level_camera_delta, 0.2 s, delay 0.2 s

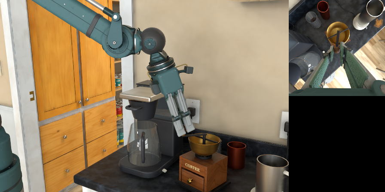R 125 346 979, 34 94 7, 25 -1 -97, 24. Camera 577, 0 24 97, 100 1 0

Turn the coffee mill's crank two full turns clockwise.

R513499558502499501496
